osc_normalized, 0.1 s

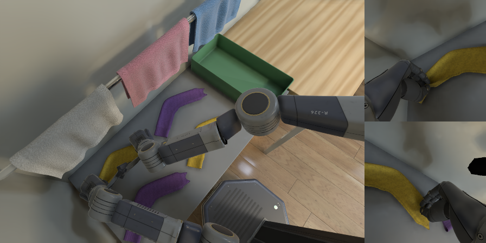R 589 133 22, 1 0 -100, 98 -19 1, 0, tips 15 42 124, 21 55 126, 4 55 125, -13 56 123, -28 56 109. L 590 325 18, 0 0 -100, -97 -26 0, 0, tips 16 -44 121, 21 -57 125, 4 -56 124, -12 -54 121, -28 -56 109. Camera 315 171 775, 28 -28 -92, -74 -67 -3

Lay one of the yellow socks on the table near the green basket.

[-0.001, 0.003, 0.008, -0.001, -0.004, -0.002, 0.80, -0.004, 0.028, 0.003, 0.001, -0.013, 0.003, 0.000, -0.036, 0.000, -0.002, -0.007, 0.004, -0.001, -0.024, 0.000, 0.000, 0.000, 0.000, 0.000, 0.000, 0.000, 1.00, 0.000, 0.000, 0.000, 0.000, 0.000, 0.000, 0.000, 0.000, 0.000, 0.000, 0.000, 0.000, 0.000, 0.000, 0.000]
